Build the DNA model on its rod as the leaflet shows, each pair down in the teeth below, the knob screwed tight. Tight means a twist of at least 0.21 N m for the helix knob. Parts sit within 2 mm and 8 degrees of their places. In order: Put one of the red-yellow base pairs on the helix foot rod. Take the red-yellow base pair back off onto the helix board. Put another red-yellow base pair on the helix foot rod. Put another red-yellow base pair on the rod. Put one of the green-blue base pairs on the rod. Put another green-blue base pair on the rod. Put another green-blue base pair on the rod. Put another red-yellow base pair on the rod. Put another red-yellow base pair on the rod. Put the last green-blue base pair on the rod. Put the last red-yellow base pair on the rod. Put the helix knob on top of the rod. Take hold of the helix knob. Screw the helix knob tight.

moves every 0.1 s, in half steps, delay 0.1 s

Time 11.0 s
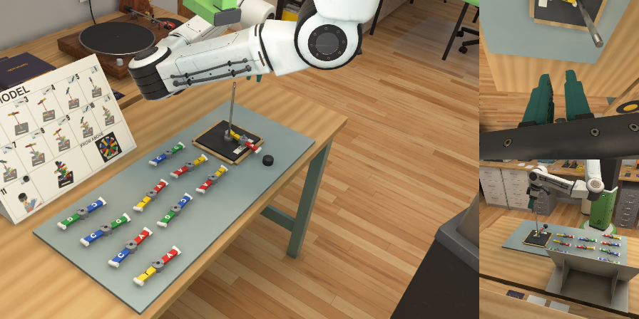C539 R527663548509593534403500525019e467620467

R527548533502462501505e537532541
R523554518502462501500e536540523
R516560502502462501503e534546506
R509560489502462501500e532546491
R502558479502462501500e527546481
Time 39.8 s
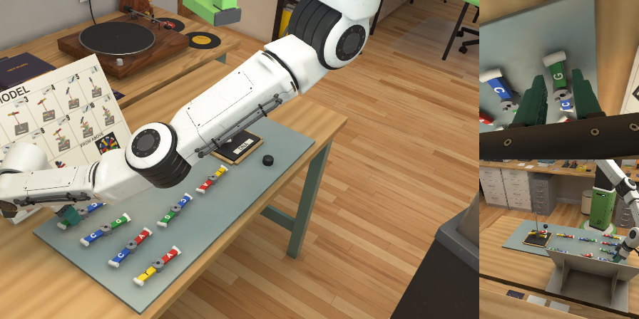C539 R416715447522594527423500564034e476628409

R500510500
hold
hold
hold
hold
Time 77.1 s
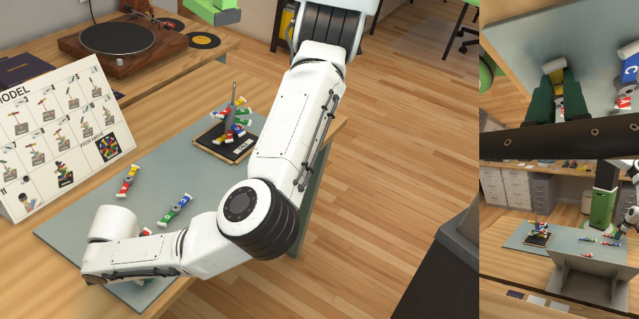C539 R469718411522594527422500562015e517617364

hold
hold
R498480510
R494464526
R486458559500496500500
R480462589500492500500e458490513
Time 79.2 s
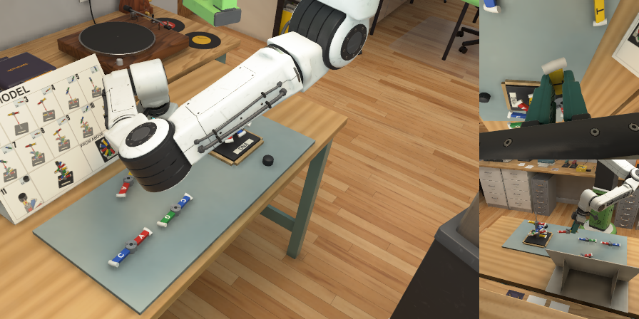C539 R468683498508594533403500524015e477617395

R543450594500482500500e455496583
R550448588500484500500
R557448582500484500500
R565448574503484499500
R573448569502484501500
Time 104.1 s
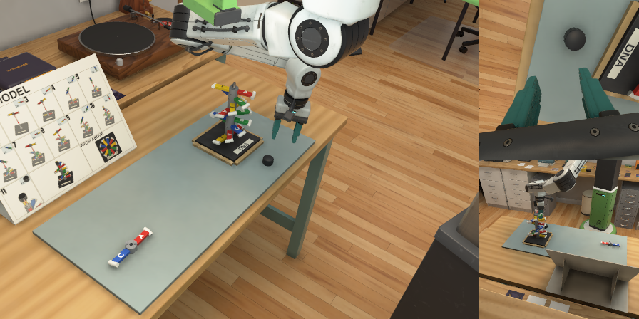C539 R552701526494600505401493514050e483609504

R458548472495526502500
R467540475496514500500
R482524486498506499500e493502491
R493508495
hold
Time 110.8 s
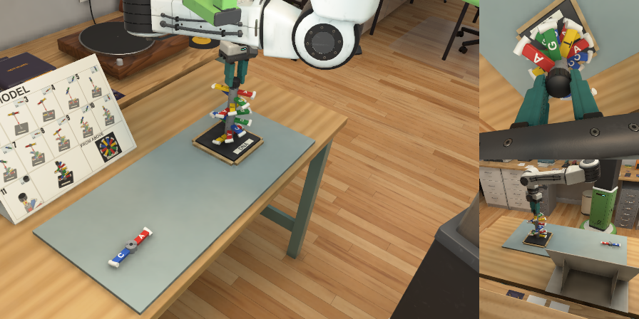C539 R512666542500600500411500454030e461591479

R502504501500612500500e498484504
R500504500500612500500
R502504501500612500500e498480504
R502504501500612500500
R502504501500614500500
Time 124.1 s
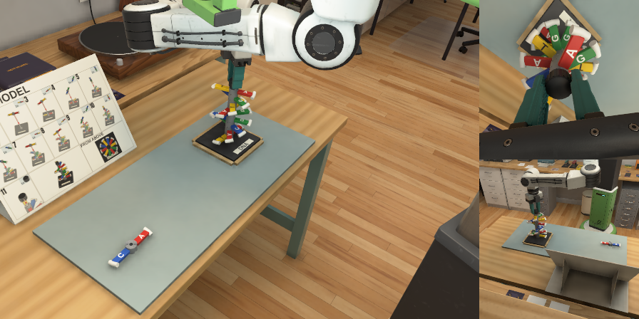C539 R512666542500600500531500405032e462599477

R500500500500508500500
R500500500500546500500
R500500500500586500500e498480506
R500500500500608500500
R500498500500614500500e497472507
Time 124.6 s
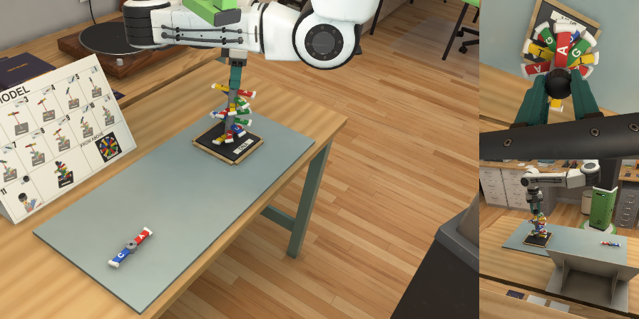C539 R512666542500600500490500401031e462597478

R500498500500614500500
R500498500500614500500e498476506
R500498500500614500500
R500498500500614500500e500480506
R500498500500612500500
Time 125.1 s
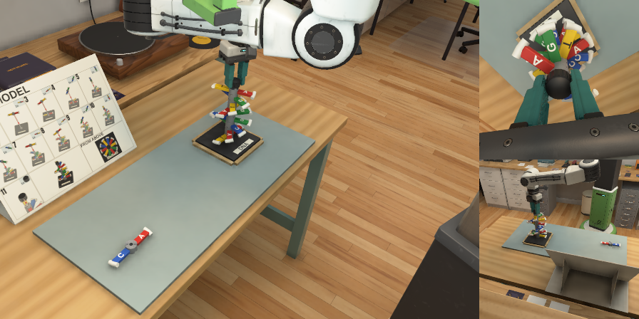C539 R512666542500600500409500458031e461591479

R500498500500612500500e500478506
R500498500500614500500
R500498500500614500500e501480507
R500498500500614500500
R502498501500614500500
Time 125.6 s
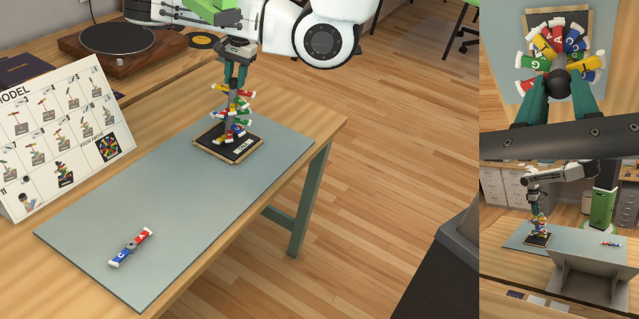C539 R512666542500600500417500556031e461586481

R502498501500614500500e500484504
R502498501500614500500
R500498500498612499500e500484504
R500498500498612499500
R502498501500614500500e503486508
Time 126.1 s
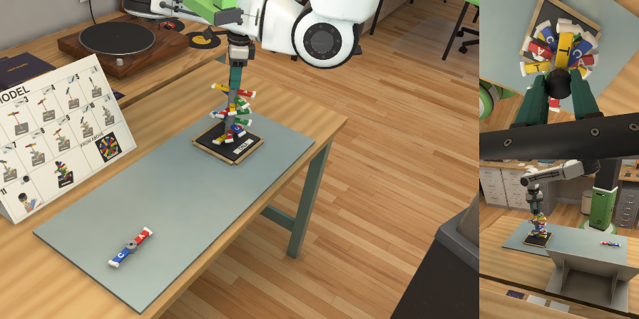C539 R512666542500600500505500600031e461583482

R502498501500614500500
R503498499500614500500
R501498498500614500500e501488503
R501498498500614500500
R501498498500614500500
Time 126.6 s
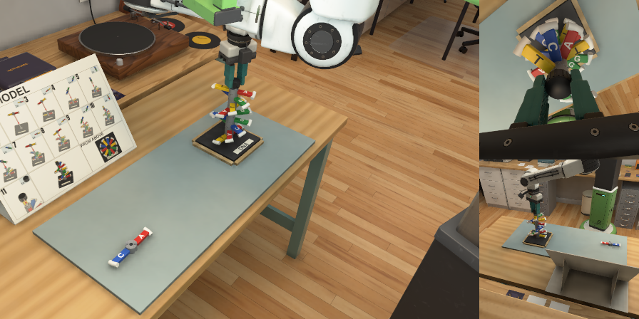C539 R512667542500600500588500547031e462580482

R501498498499614502500
R501498498499606502510e503486508
R500498500500570500509
R500496500500532500500
hold
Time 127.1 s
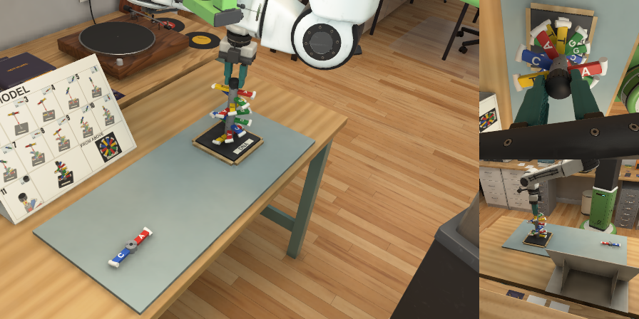C539 R512667542501600500595500469031e462578483

R501498498499502502500
hold
hold
R500500500
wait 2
R500500500500456500500
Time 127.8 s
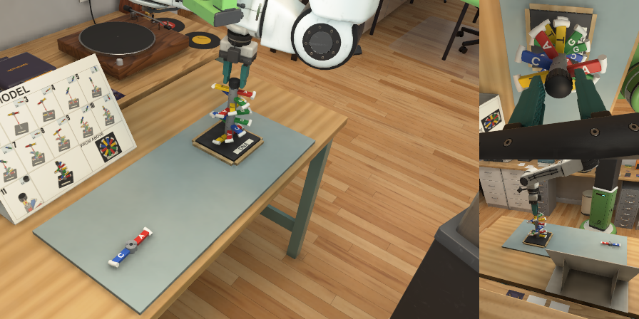C539 R512666542500600500594500465040e462578484

R500500500500414500500e497502497
R500500500500396500500
R500498500500394500500
R500500500500392500500e499508497
R500500500502394501500
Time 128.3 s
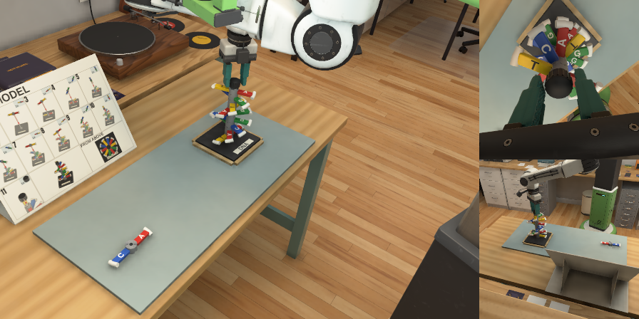C539 R512666542500600500591500541040e462580483

R500500500502394501500
R501498498500394500500e499506497
R500498500500394500500
R500500500500394500500
R500500500500392500500e498512495
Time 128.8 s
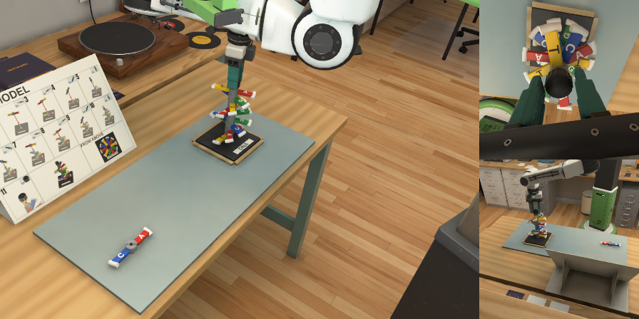C539 R512666542500600500528500596040e462582482

R500500500500392500500
R502500501500394500500e502510501
R501500498500394500500
R500498500500394500500e501510498
R501500498500394500500
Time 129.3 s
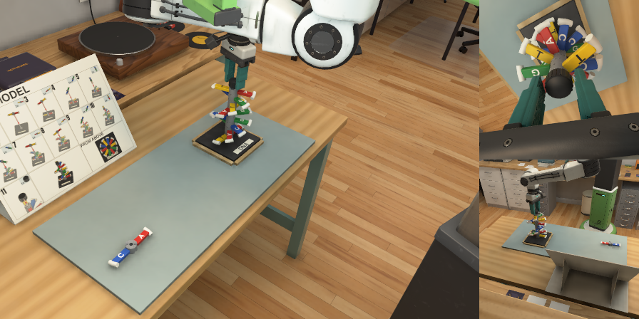C539 R512666542500600500429500570040e461585481

R500500500500394500500e501512498
R500500500500394500500
R500498500500392500500e500514496
R501500498500392500500
R500500500500394500500e502518496
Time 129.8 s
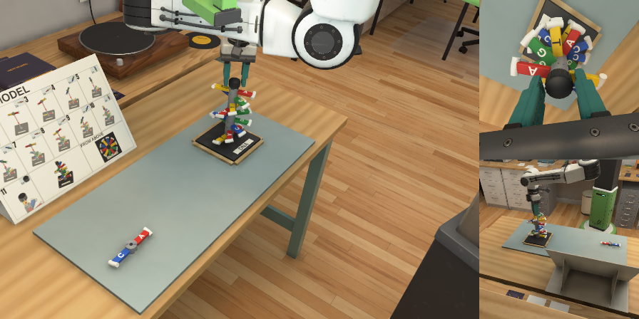C539 R512666542500600500402500481040e461589480

R500500500500394500500
R500500500500394500500e502516496
R501500498500394500500
R502498501500394500500e502516496
R502500501500400500500
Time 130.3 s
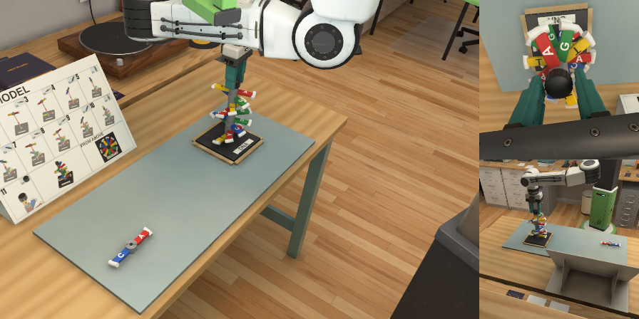C539 R512667542500600500460500409040e461594478

R500500500500436500500
hold
R501498498500496500500
R500498500500500500493
hold
R500500500
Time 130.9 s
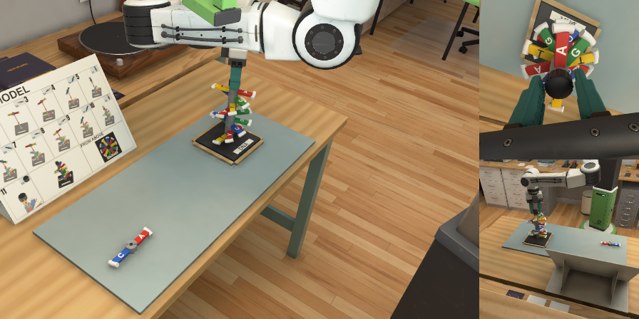C539 R512666542500600500497500400040e462597478

hold
R501500498500500500493
hold
R500500500500508500500
R500500500500544500500e500486506
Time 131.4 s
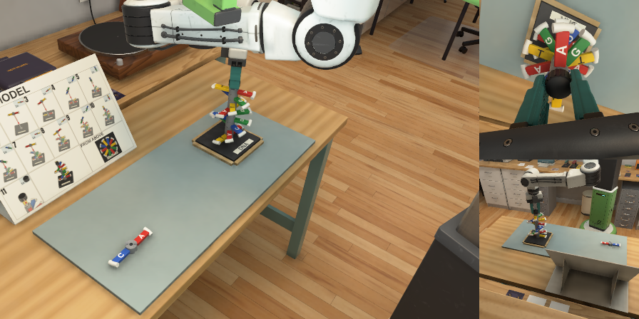C539 R512666542500600500497500400031e462597477

R500500500500584500493
R500500500500606500504
R500500500500610500500e499474508
R500500500500610500500
R500500500500610500500
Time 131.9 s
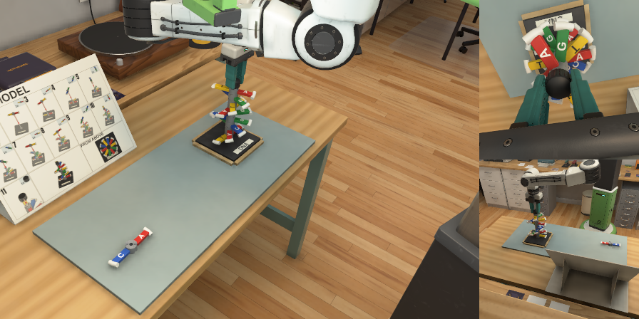C539 R512667542500600500440500420030e461592479

R500500500500610500500e500480506
R500500500500610500500
R500500500500610500500
R500498500500610500500e500486504
R500498500500610500500
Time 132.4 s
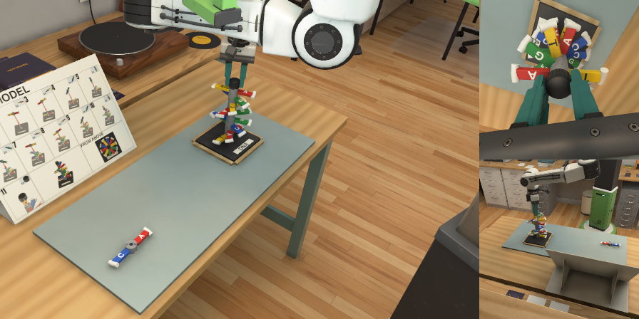C539 R512667542500600500401500517030e461588480

R500498500500610500500e500484504
R500498500500610500500e501480507
R500498500500610500500
R500498500500610500500e499486502
R500498500500610500500
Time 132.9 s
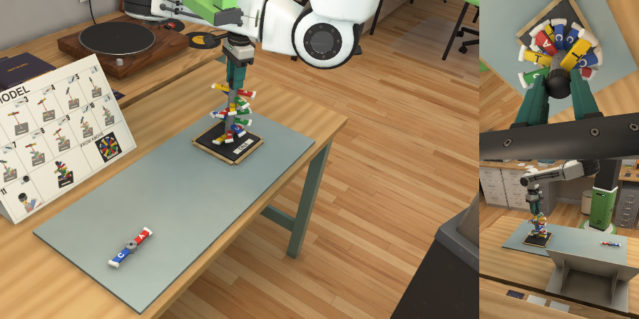C539 R512667542500600500461500592030e462584482

R500498500500610500500e502488505
R500498500500610500500
R500498500500610500500e502486505
R500498500500610500500
R500498500500610500500
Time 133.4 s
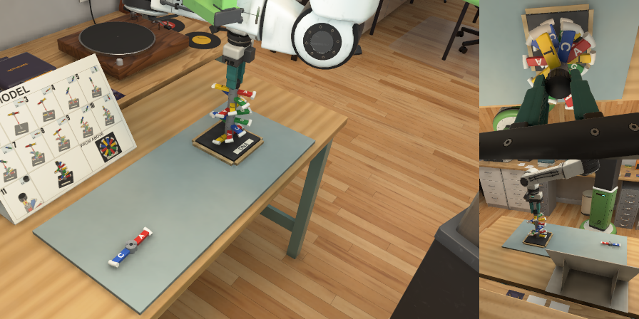C539 R512667542500600500556500583030e462581482

R500498500500610500500e501490503
R500498500500612500500
R501498498500606500500
R501498498500568500504e501492503
hold
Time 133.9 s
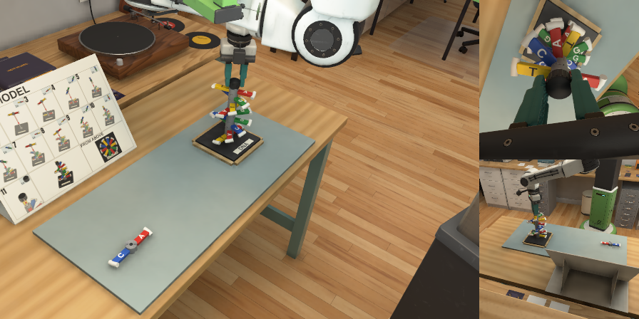C539 R512667542500600500600500501032e462579483

R500498500500506500500
hold
hold
hold
hold
R500498500500522500500
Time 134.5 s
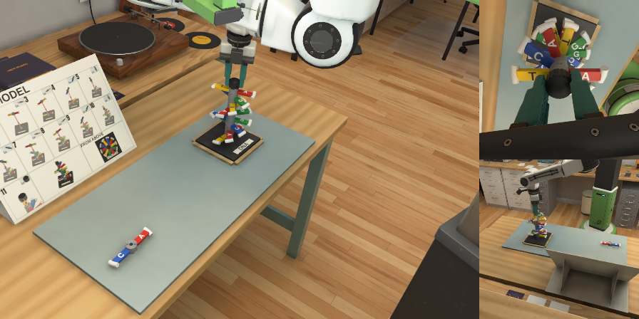C539 R512667542500600500599500489031e462578483

R500498500500540500511
R500498500500536500500
R501500498500520500500
hold
hold
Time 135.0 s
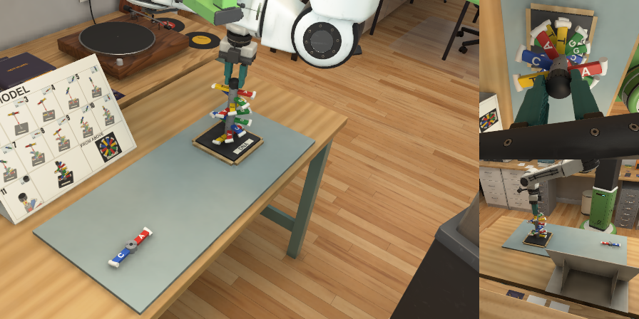C539 R512667542500600500595500468031e462578483

hold
R500498500
hold
hold
hold
R500480500500500500505
